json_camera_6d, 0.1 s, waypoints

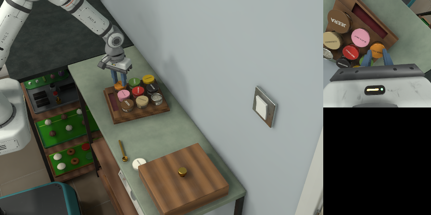R -173 -107 1749, 5 72 69, -89 -29 36, 31. Base. Camera 1186, -4 -73 -68
{"arm": {"position": [-0.173, -0.107, 1.749], "rotation": [-0.462, 0.626, -0.628, -0.886, -0.287, 0.365], "gripper": 0.031}, "base": [0.000, 0.000, 0.000]}

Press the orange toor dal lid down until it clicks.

{"arm": {"position": [-0.172, -0.091, 1.764], "rotation": [-0.462, 0.628, -0.626, -0.886, -0.288, 0.364], "gripper": 0.031}, "base": [0.000, 0.000, 0.000]}
